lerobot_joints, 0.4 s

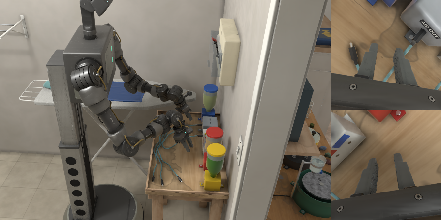R joints 23 9 -47 90 17 -86 61, 558 -121 71, 44 -12 -89, -51 -85 -13, 27. L joints 19 11 -36 92 8 -83 55, 569 168 70, 45 11 -89, 44 -89 11, 27. Torso joints 940. Base. Camera 422 -1563 1298, 0 83 -56, 100 1 2
{"right_j1.pos": 22.7, "right_j2.pos": 9.1, "right_j3.pos": -47.2, "right_j4.pos": 90.3, "right_j5.pos": 17.4, "right_j6.pos": -86.3, "right_j7.pos": 61.3, "right_grip.pos": 24, "left_j1.pos": 19.1, "left_j2.pos": 10.7, "left_j3.pos": -36.1, "left_j4.pos": 92.1, "left_j5.pos": 8.1, "left_j6.pos": -83.4, "left_j7.pos": 55.1, "left_grip.pos": 24, "t1.pos": 939.9, "forward.pos": 0.0, "left.pos": 0.0, "turn_left.pos": 0.0}

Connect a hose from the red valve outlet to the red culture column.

{"right_j1.pos": 22.1, "right_j2.pos": 20.0, "right_j3.pos": -52.0, "right_j4.pos": 97.2, "right_j5.pos": 25.3, "right_j6.pos": -96.1, "right_j7.pos": 71.2, "right_grip.pos": 24, "left_j1.pos": 24.4, "left_j2.pos": 16.1, "left_j3.pos": -53.2, "left_j4.pos": 92.1, "left_j5.pos": 19.9, "left_j6.pos": -94.6, "left_j7.pos": 72.9, "left_grip.pos": 24, "t1.pos": 939.8, "forward.pos": -0.1, "left.pos": 0.0, "turn_left.pos": 0.0}
